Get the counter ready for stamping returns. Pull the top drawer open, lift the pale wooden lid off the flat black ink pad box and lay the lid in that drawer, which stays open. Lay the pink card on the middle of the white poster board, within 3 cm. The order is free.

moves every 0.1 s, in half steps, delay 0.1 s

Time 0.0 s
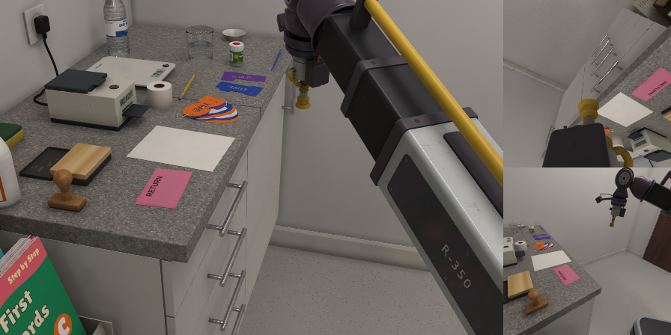C531 R524594457502599511415508448040e531554430

hold
R499504502502496501500
R499508506503492499500
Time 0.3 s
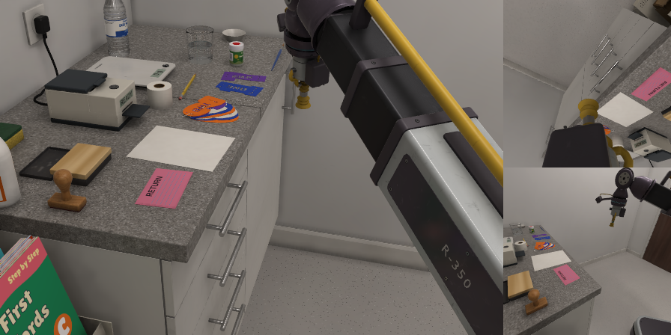C531 R524594457502599511415508447040e532554430

R497518512506484499500
R496526518509476501500
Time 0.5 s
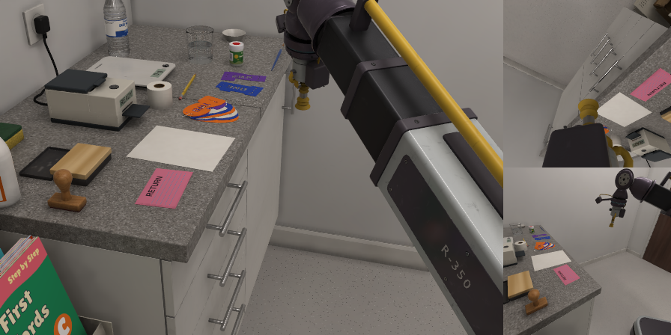C531 R524595458502599512417508445040e532555430

R492536524512466500500
R491540525513462501500
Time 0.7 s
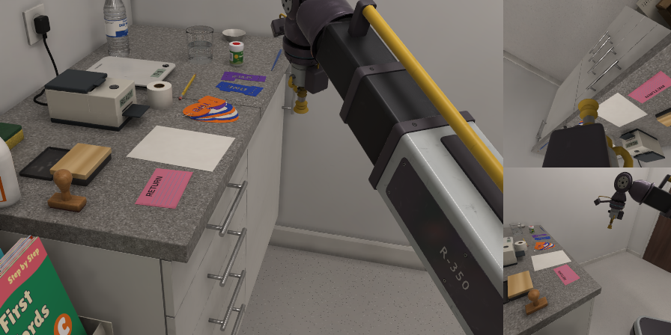C531 R523597460501599515422510438040e532557431

R491542530513460501500
R491542530513460501500
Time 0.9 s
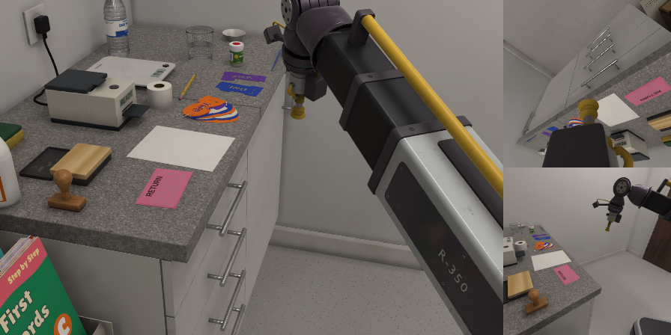C531 R522601462498598519431513429040e532560431

R493542531514460500500
R492544528516460501500
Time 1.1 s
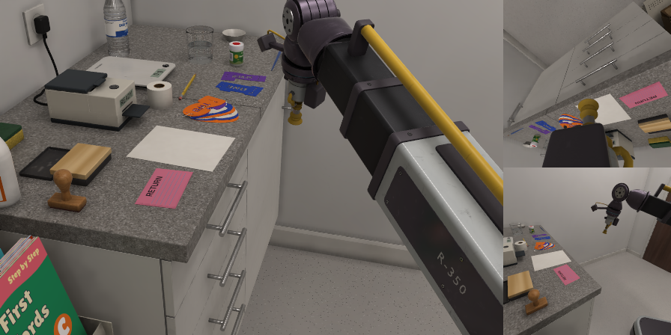C531 R522605465495597523440516421040e532564431

R492544528516460501500
R492542528513460501500
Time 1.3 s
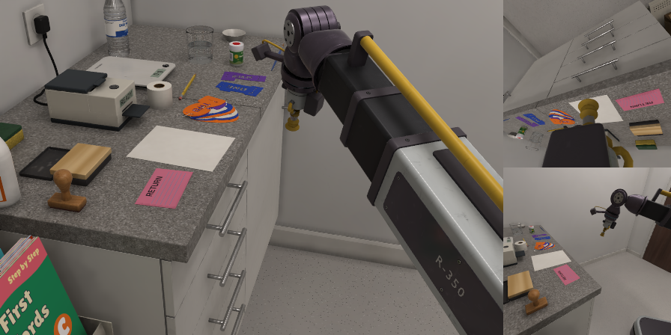C531 R521610468492596527451520415040e533568432

R491542530513460501500
R491542530513460501500
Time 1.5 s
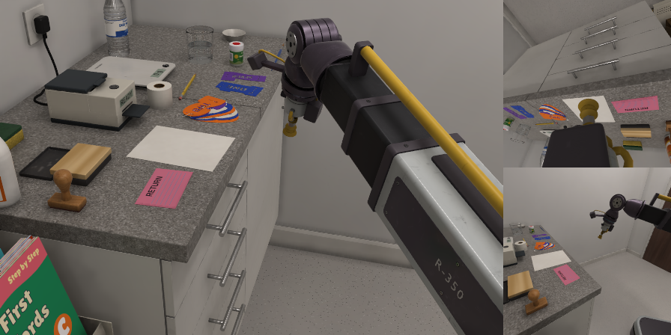C531 R520614471488595530463524410040e534572433

R491542530516458501500
R492542528516458501500
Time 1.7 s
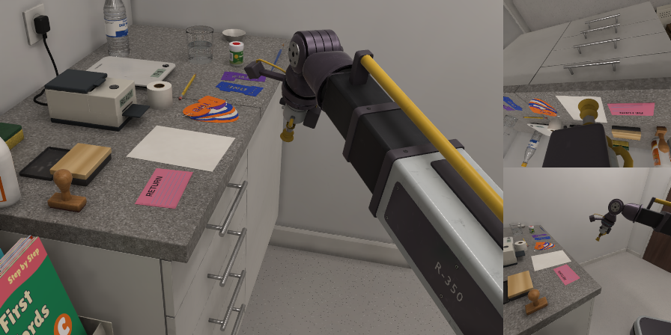C531 R519618473483593532475528407040e535576434

R492542528514460500500
R492544528513460501500
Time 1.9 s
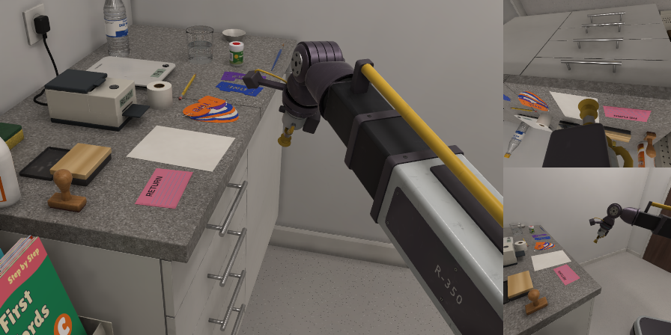C531 R519622476479591535488533406040e536580436

R489542529513460501500
R491542530513460501500
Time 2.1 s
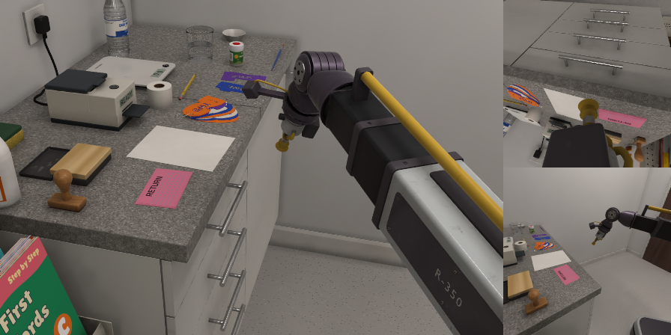C531 R518626479474590535500537407040e537584438

R491542530514460500500
R492542528514460500500
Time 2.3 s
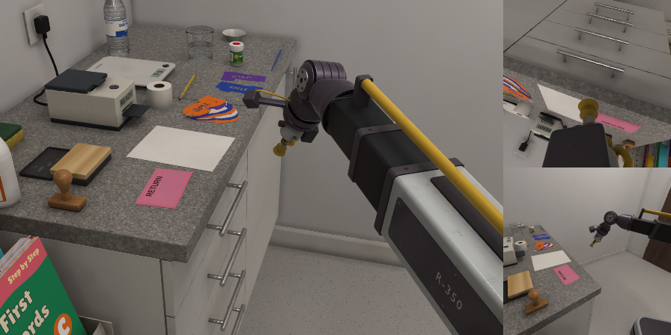C531 R517630482469588536512541409040e539588440

R490542527516458501500
R490542527515458502500
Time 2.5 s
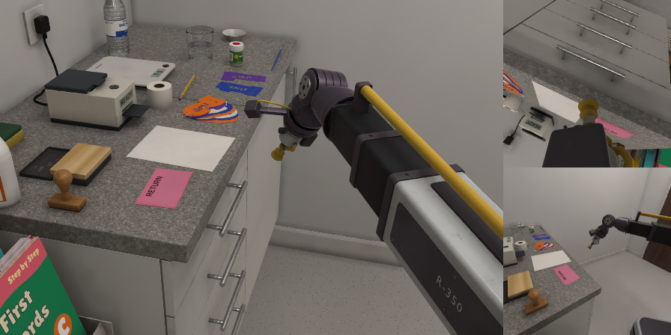C531 R516634484464586536523545414040e540592443

R489540526513460501500
R490538524513460501500
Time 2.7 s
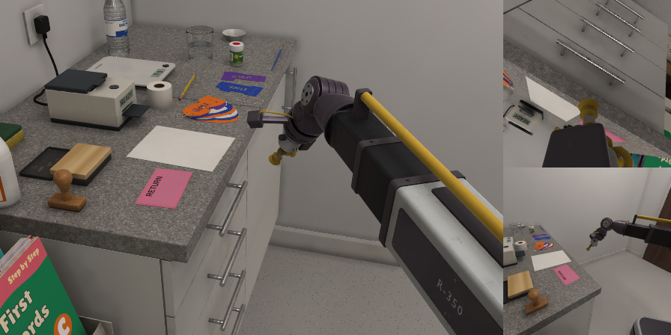C531 R515638487459584535534549420040e541596445

R486536522514460500500
R487536520514458500500
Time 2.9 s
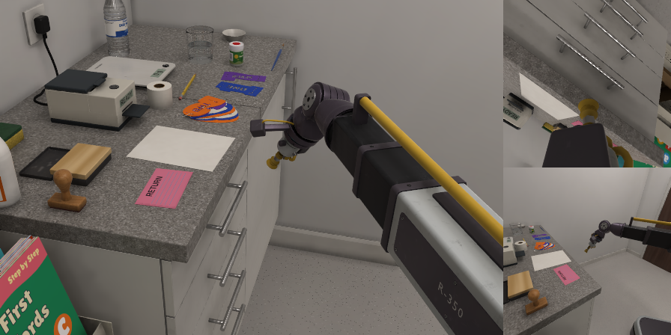C531 R514641489454583533544553427040e542600449

R485536521514458500500
R485536521513460501500
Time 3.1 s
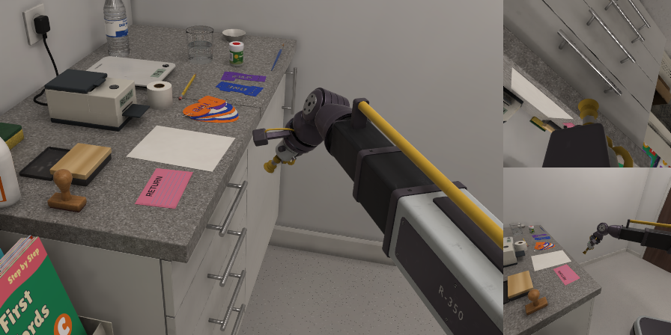C531 R512645491450581530554556437040e542604452

R480540521513460501500
R475544522513460501500
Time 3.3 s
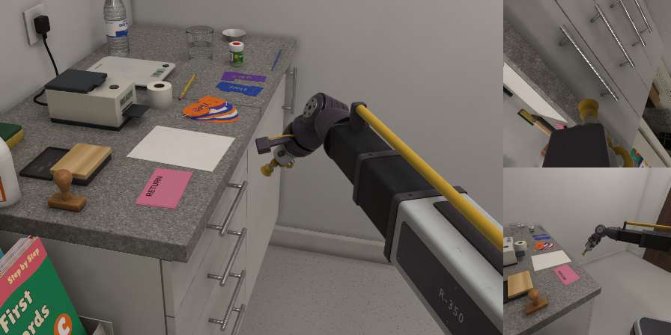C531 R511648493446580527561559447040e543607455

R470544521516458501500
R467544519516460501500
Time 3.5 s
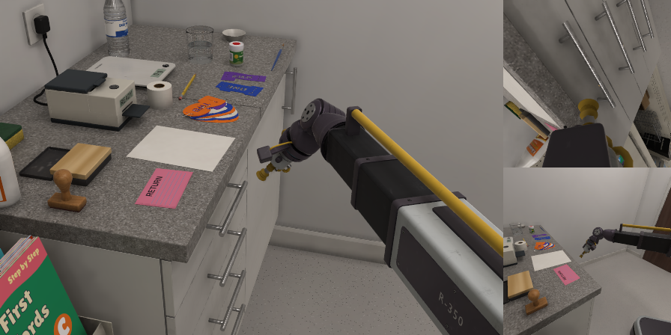C531 R508653495443579523567561458040e542611459

R464540516513462501500
R462538512510470499500
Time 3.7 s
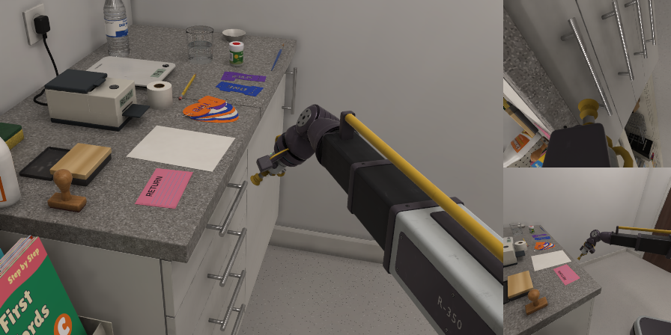C531 R505657497440577519572563471040e541616463

R466534509507480500500
R471526505
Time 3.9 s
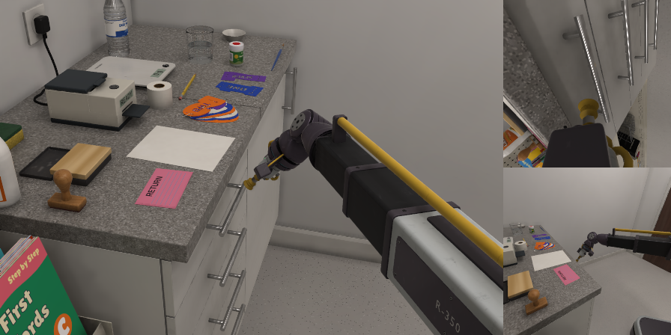C531 R502660498438577516574564480040e539619466

R482518503500496500500
R490508501
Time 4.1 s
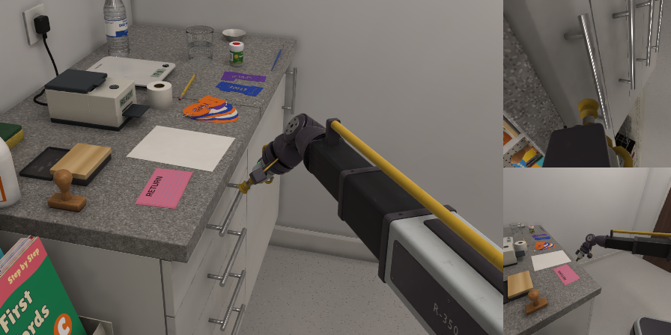C531 R499663499437577515574564482040e536622467

hold
hold
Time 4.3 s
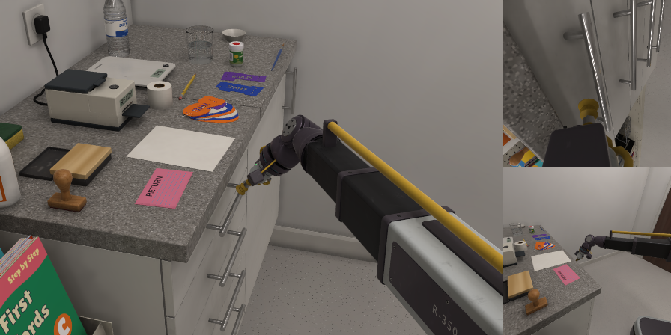C531 R498663499438577515575564483040e535623468

R500500500
R491506504
R480512506
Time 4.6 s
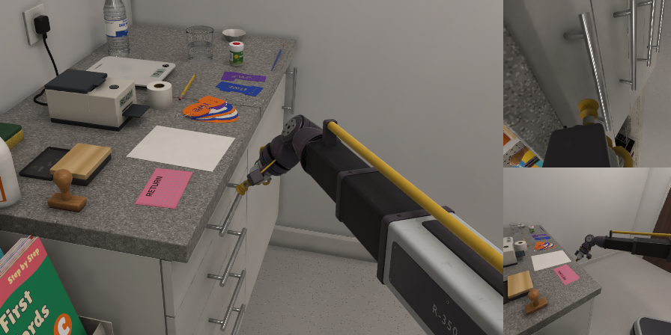C531 R498663499438577515575564482040e535623468

R472520506
R472526506
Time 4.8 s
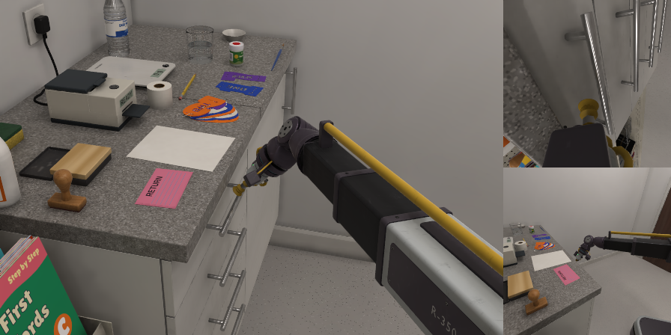C531 R496665499438577514575564482040e534624468

R474530505
R475530506
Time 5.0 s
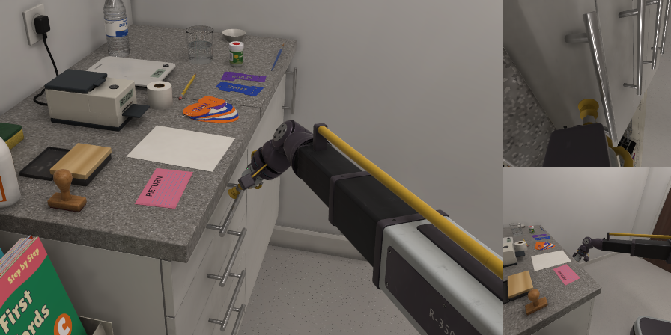C531 R494667500438577515575564482040e531626469

R481528505
R489526503
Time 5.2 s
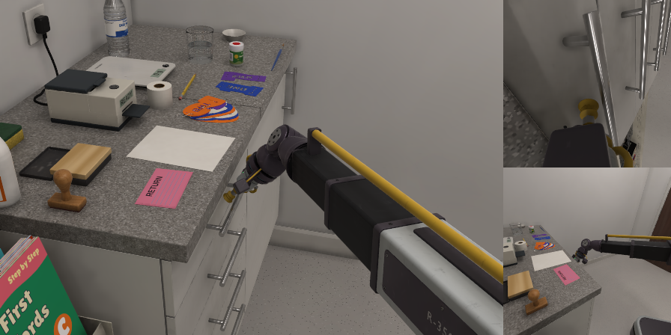C531 R491670500438577514575564482040e529628470

R494524501
R500522500
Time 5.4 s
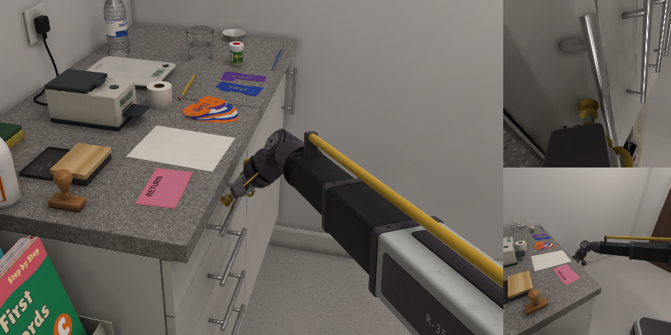C531 R490673501438577515575564482040e528630470

R508516498
R518508497
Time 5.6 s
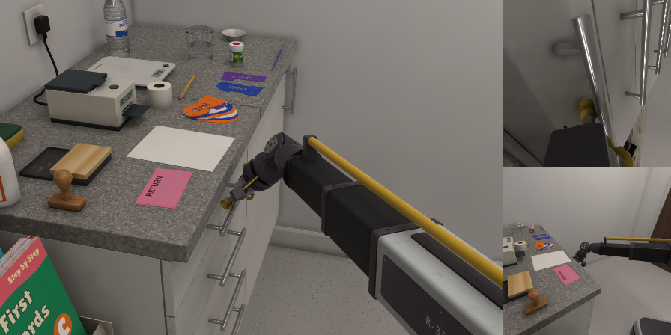C531 R490675501438577515575564482040e528632470

R525504494
R533506492
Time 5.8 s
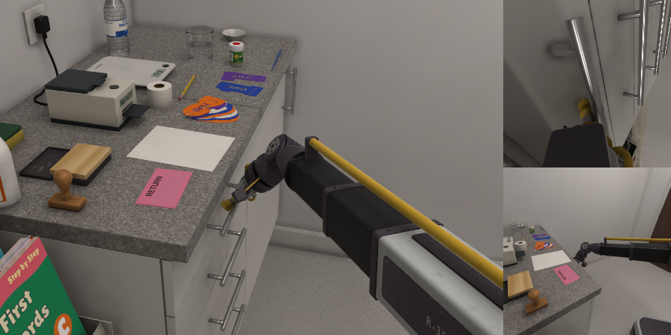C531 R491675500437577515575564483040e529633470

R542506489
R555506487
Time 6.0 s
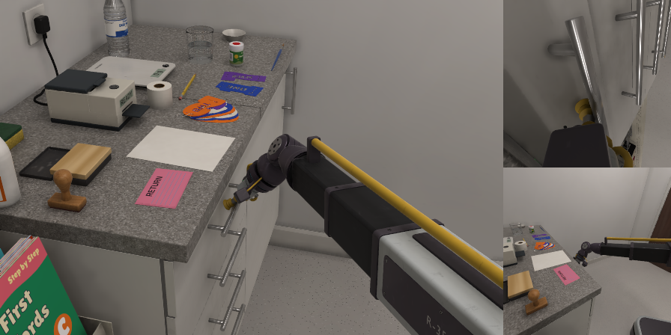C531 R493675500437577515575564483040e530633470

R570506482
R582504482
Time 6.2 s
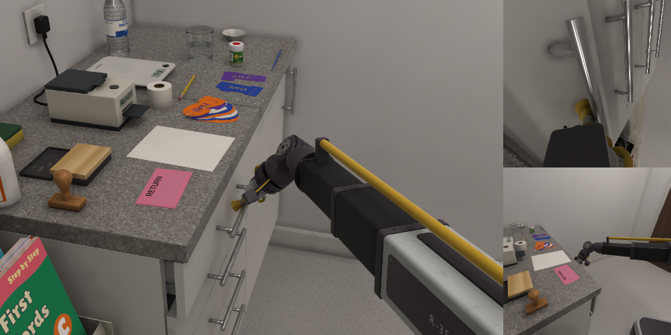C531 R498675499438577514575564482040e533633469

R595500479
R605500476
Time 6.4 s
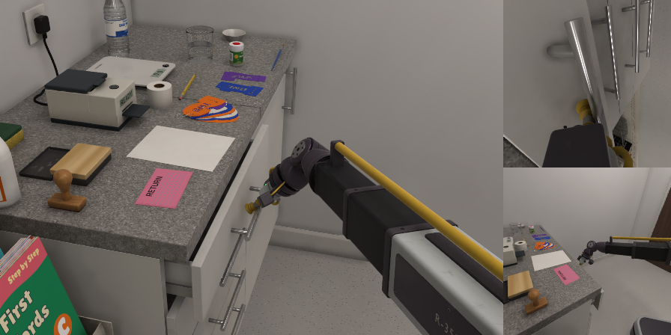C531 R506675497438577515575564482040e540633467

R614500472
R619500471
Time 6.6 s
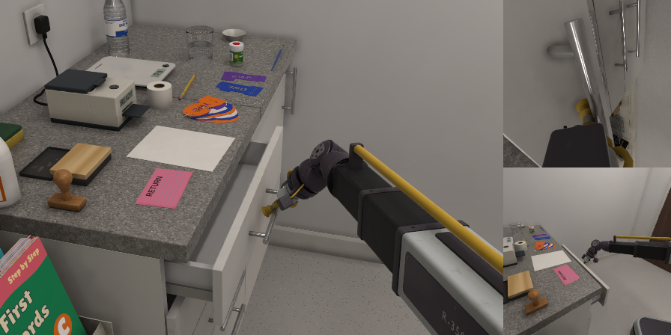C531 R515675495438577515575564482040e548633465

R621500472
R624500471
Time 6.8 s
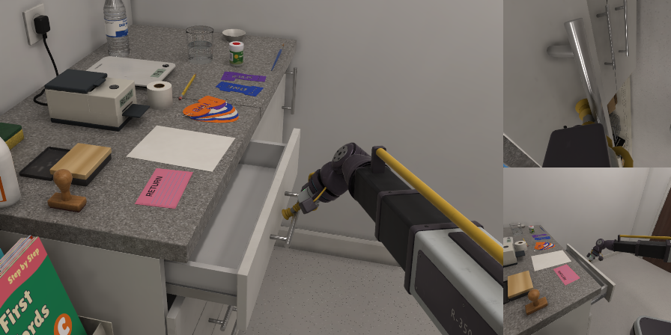C531 R526675492437577515575564482040e557633462

R621500472
R621500472
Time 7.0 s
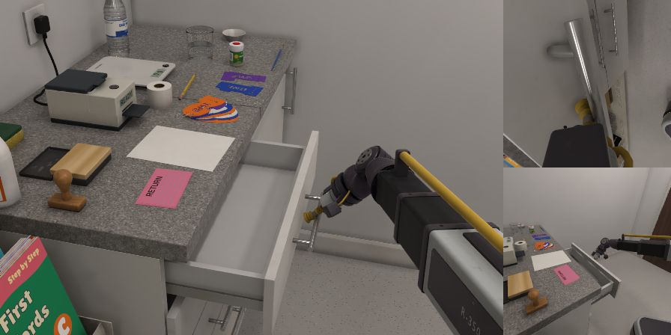C531 R538675490437577515575564482040e567633459

R619500471
R619500471
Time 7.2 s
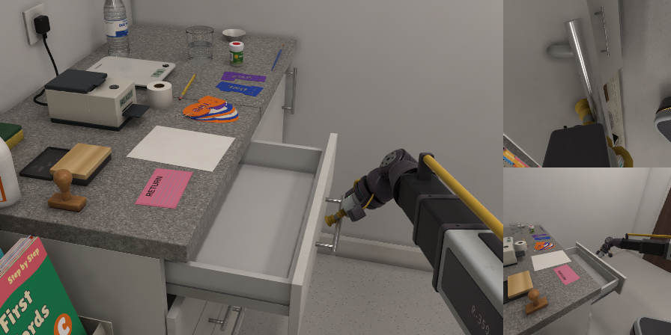C531 R549675487437577515575564482040e576632456

R619500471
R618500472
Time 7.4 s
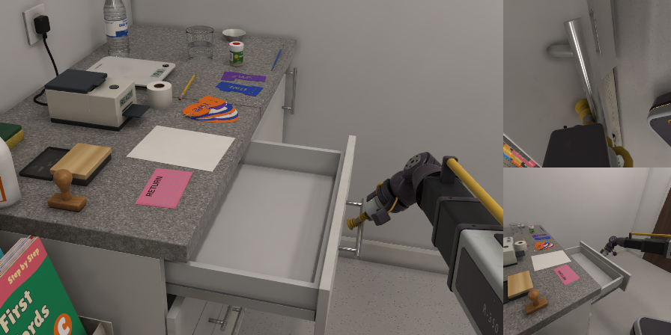C531 R559675484437577515575564482040e586632454

R613500474
R606500477
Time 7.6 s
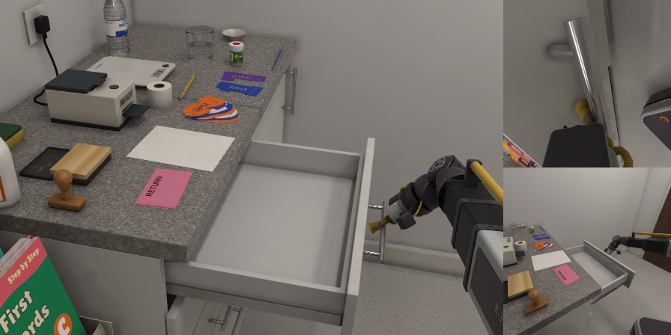C531 R570675482437577515575564482040e595632451

R588498479
R572498483
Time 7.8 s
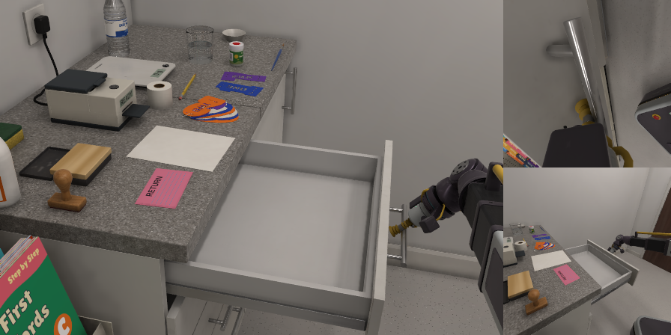C531 R580675480437577515575564482040e604632449

R550498488
R533500492
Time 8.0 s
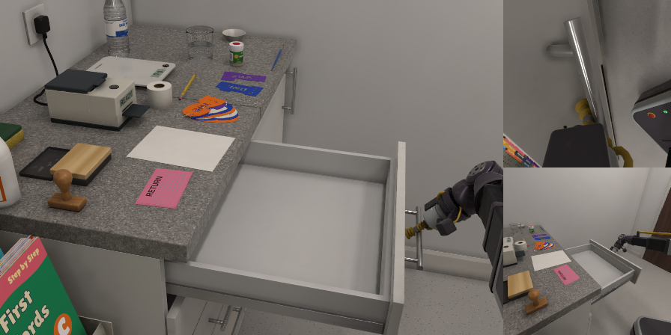C531 R586675478437577515574564482040e610632448

R517500496
hold
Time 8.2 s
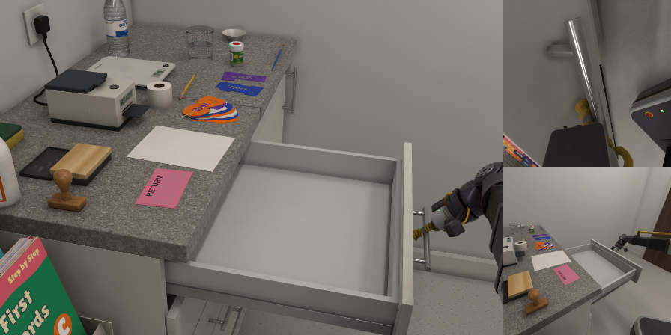C531 R589675477437577515575564483040e613632447

hold
hold
R500488500
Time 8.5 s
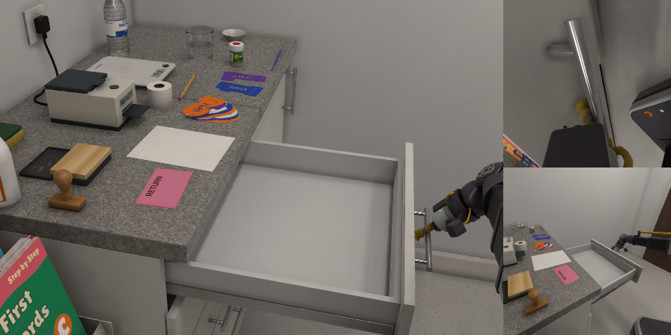C531 R589675477437577514575564483040e613632447

R500476500
R508462498
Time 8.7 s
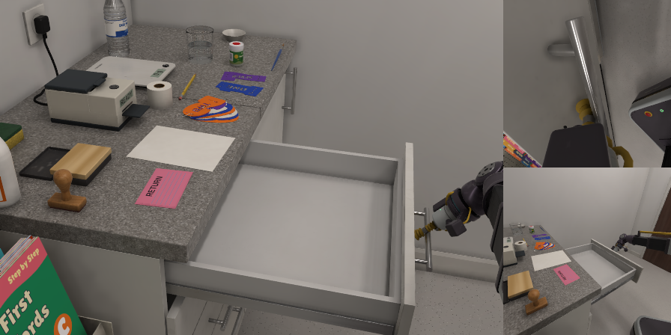C531 R589674477437577514575564482040e613632447

R519454495
R529440495
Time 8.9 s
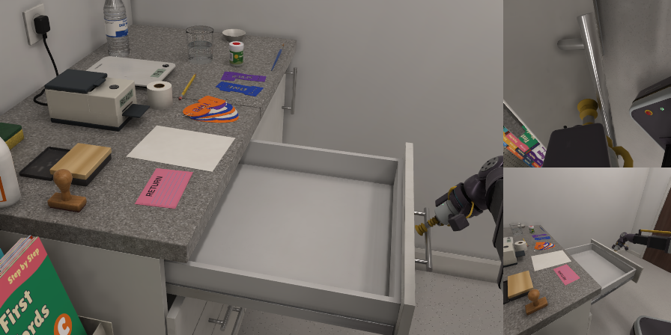C531 R590670477438577515575564482040e613629447

R528426494501502498500
R519406495503502495500
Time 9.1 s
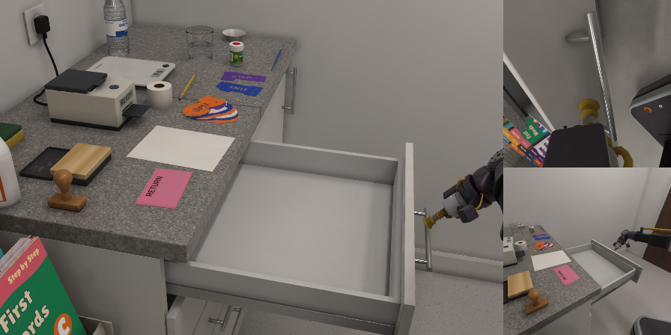C531 R593664477438577515575564482040e616625446

R509392496504502493500
R497380498505502492500
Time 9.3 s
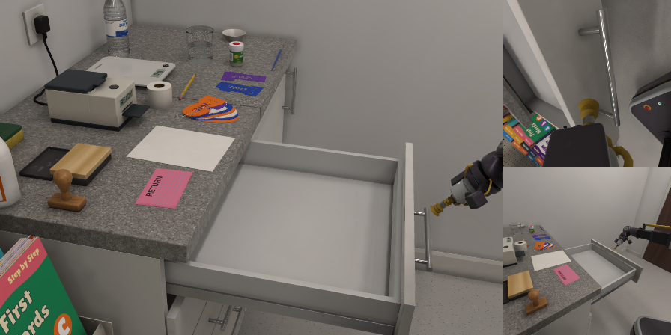C531 R595655476439578516576563482040e617618445

R480384497505502492500
R448400496506502490500
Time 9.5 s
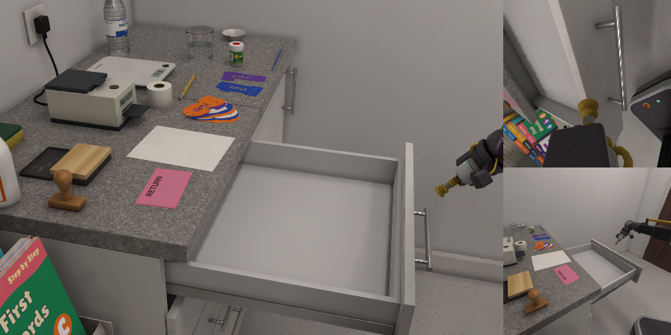C531 R594644476442579518578561483040e616607444

R419422494506502490500
R393450495506504490500
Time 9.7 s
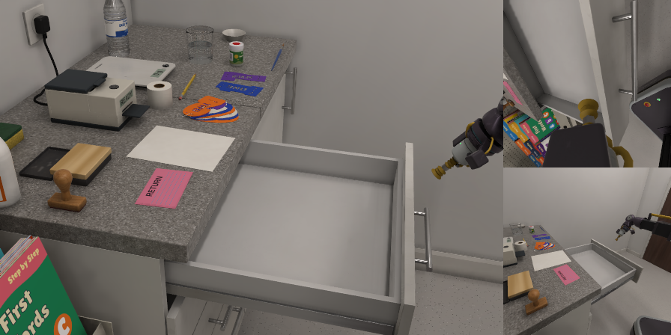C531 R589635476445581520580558484040e612598442

R384470494506504490500
R377486494506504490500
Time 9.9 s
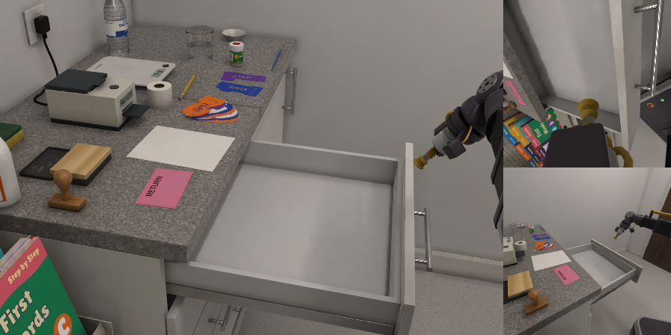C531 R579630475448582522581556484040e602593440

R377494494505502492500
R375500493505502492500
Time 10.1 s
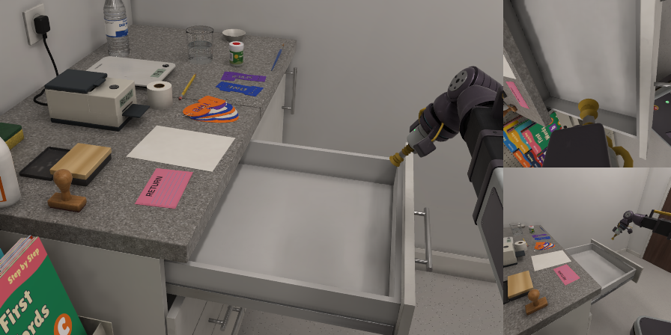C531 R567629474451584524583553484040e591591438

R375502493505502492500
R378500492505502492500
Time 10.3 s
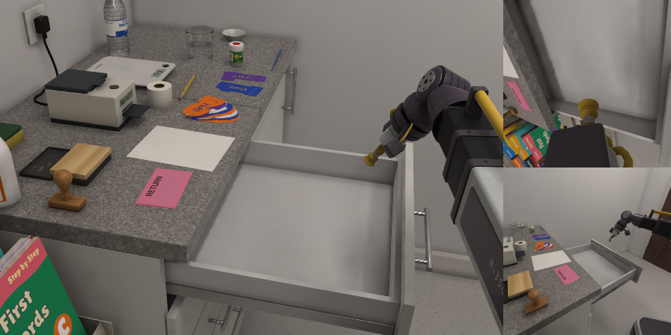C531 R555629474454585526585551484040e580590437

R375500493504502493500
R377500494504502493500
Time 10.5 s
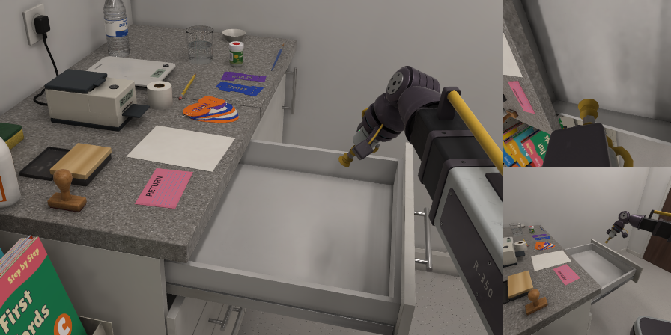C531 R544629473456586527586549484040e570590435

R377502494504502493500
R377502494505502492500
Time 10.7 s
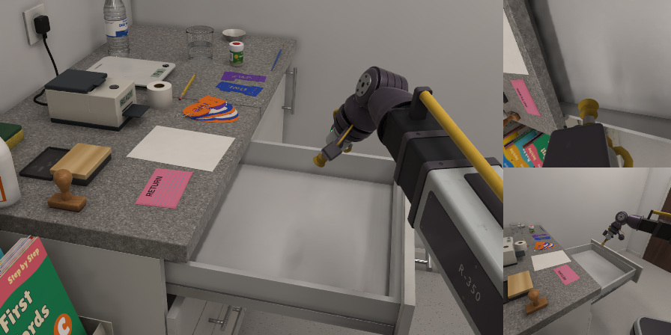C531 R532629473459586529587547484040e559590434

R375502493505502492500
R375500493505502492500
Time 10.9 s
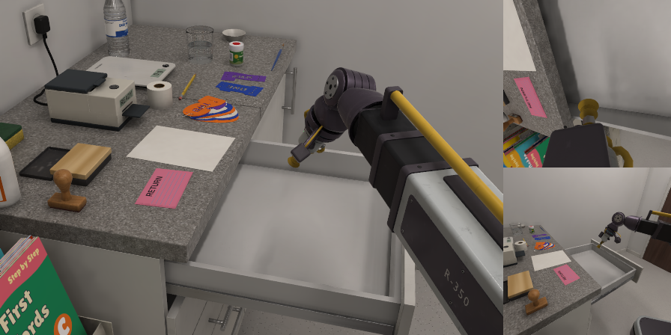C531 R520630472462587531588544484040e548590434

R377500494504502493500
R378500495504502493500
